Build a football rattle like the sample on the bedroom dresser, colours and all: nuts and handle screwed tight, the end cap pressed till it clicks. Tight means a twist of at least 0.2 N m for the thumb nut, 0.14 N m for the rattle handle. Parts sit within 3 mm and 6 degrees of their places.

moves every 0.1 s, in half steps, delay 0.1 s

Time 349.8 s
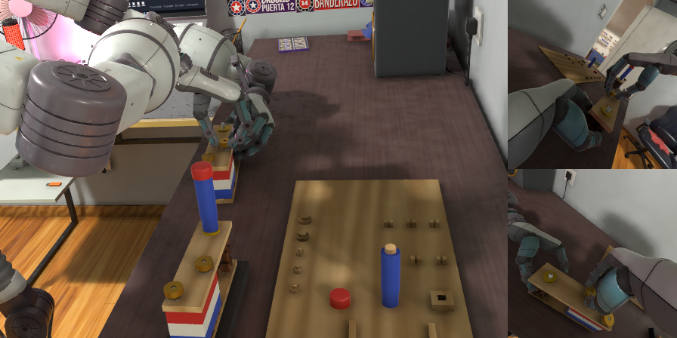C527 R472635539499600501600501499016t521538653i534575655m509574654e437574425 L470653566432538437432498573039t521472653i530415654m506412654e393588646

R498498502496524499500
hold
hold
hold
hold
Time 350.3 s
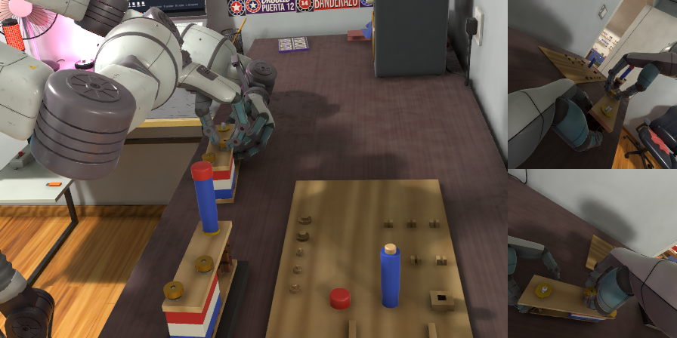C527 R472635539500600499595500468016t521538653i534575655m509574654e437579433 L470653566432538437432498573039t522472653i529415654m505412654e393588646

hold
R500498502
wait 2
Rt502507499i499497499m500497499
Rt500501500i500499500m500499500
R500498502500498500500t500499500i500501500m500501500
Re504492497
R500500500500492500500t501499500i500501500m500501500
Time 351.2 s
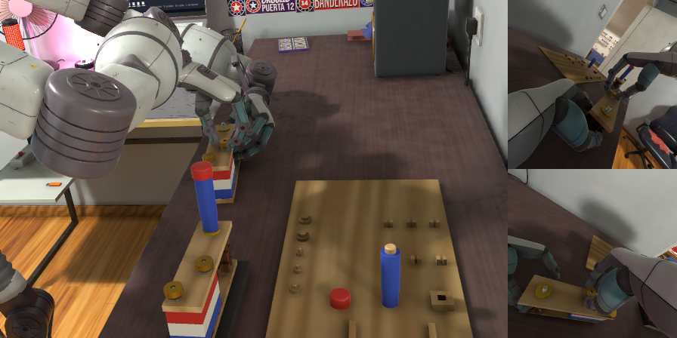C527 R472635539500600499595500468018t520537654i534575655m509575655e437578433 L470653566432538437432498573039t522472653i529415654m505412654e393588646

R500498500500484500500i500502500
R498490500500472500500t501496500i500505500m500504500
R500482500502462500500t500493499i500509499m500510499
R500484498502444502500t500495500m500510499e500458441
R499492496500428502500t500498500i500504500m500505500e498450427 Lt500489498
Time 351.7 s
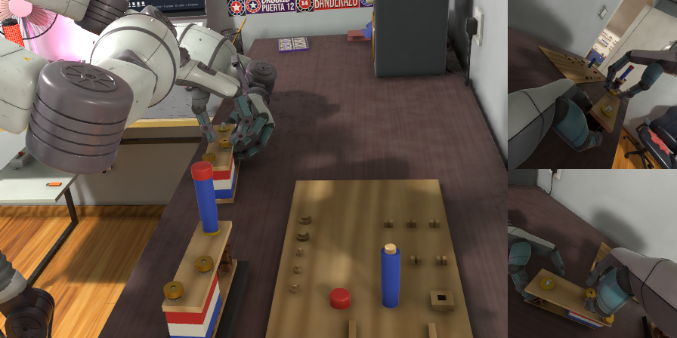C527 R472633540500600499599499486027t521533654i534580655m509580655e437574429 L470653566432538437432498573039t522472653i529415654m505412654e393588646

R499498496502418502500e493448422
R500500498502418502500
R502500498504418501500e491448435
R502500498504416501500
R504498497504416501500
